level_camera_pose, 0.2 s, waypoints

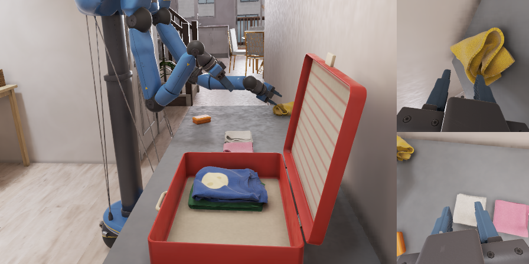R 122 324 1538, 63 77 15, 24 0 -97, 40. L 411 485 1922, 72 52 46, -53 84 -13, 42. Base. Camera 574, -1 32 95, 100 4 0
R530581634563577515524500403040 L603621730572552546447584487042 B500500500

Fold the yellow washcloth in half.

L600619730568562538440577482046
